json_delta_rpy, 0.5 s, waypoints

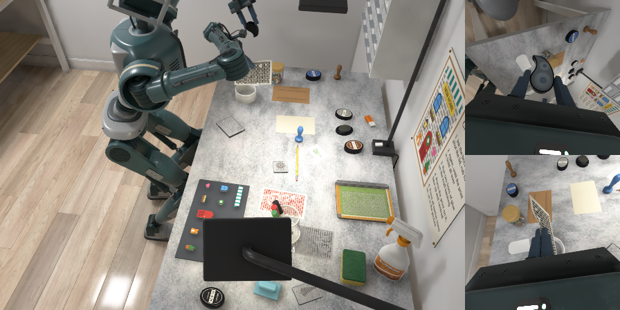R 421 49 162, 70 -1 -71, 0 -100 1, 0. L 432 293 205, 41 -46 -79, 72 -37 59, 46. Base. Camera 327 -1298 1086, 0 68 -73, 100 -2 -2

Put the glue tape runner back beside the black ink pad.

{"right": {"position": {"x": 0.1, "y": -0.4, "z": 0.0}}, "left": {"position": {"x": 0.0, "y": -0.5, "z": 0.3}, "grip": 0.33}, "base": {"forward": -27.8, "left": -63.2, "turn_left": -2.4}}
